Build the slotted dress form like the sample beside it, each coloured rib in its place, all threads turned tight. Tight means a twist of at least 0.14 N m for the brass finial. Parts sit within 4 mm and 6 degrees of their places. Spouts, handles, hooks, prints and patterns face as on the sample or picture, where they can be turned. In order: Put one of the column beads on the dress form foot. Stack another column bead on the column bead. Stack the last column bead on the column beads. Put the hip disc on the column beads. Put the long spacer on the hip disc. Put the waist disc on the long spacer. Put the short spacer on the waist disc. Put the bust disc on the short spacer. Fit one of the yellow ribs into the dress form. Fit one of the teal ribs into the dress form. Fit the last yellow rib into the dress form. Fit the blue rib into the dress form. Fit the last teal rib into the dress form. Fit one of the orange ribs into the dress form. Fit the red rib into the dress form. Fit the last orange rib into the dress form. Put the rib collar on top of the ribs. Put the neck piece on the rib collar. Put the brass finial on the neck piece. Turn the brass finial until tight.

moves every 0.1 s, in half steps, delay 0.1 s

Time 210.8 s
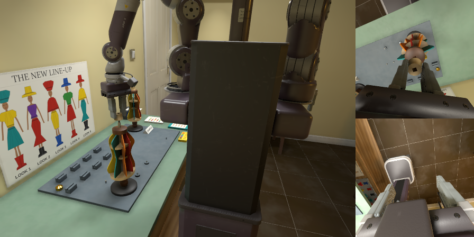C520 R633573473499600499596501473094e612457443 L446572438500600501429500429030e478454443

L500520500
L500522500
L502522500
L502520500
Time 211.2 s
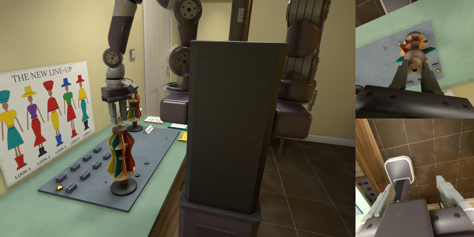C520 R633573473499600499596500473094e612457443 L446577438500600501429501429030e475456442

L502518500
L500516500500500500518
hold
L502504500
